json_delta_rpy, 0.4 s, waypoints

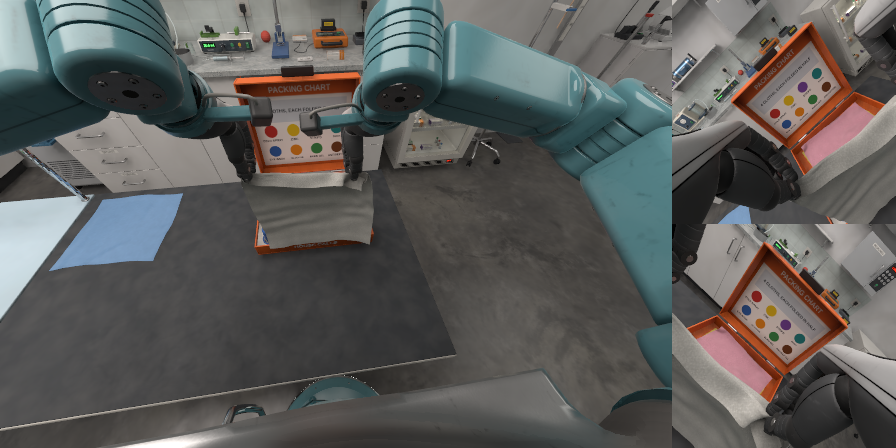R 482 -86 260, 0 -1 -100, 100 -1 0, 0, tips 14 33 124, 21 45 124, 3 45 125. L 471 97 281, 0 0 -100, -100 0 0, 0, tips 16 -44 124, 22 -58 124, 4 -51 124. Base. Head -8 52. Camera 156 -10 522, 61 -9 -79, -14 -99 0

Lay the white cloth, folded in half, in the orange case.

{"right": {"position": {"x": 27.0, "y": 0.3, "z": 19.6}, "rotation": {"roll": 0.5, "pitch": -0.1, "yaw": 0.4}, "thumb": {"thumb_x": 3.9, "thumb_y": 31.6, "thumb_z": -13.4}, "index": {"index_x": -3.0, "index_y": -17.8, "index_z": -9.7}, "middle": {"middle_x": 2.0, "middle_y": -9.1, "middle_z": -6.1}}, "left": {"position": {"x": 29.9, "y": -0.2, "z": 27.0}, "thumb": {"thumb_x": 2.5, "thumb_y": -30.0, "thumb_z": -15.9}, "index": {"index_x": -1.7, "index_y": 17.6, "index_z": -7.9}, "middle": {"middle_x": 0.5, "middle_y": 9.1, "middle_z": -5.0}}, "base": {"forward": -0.1, "left": 0.0, "turn_left": 0.0}}
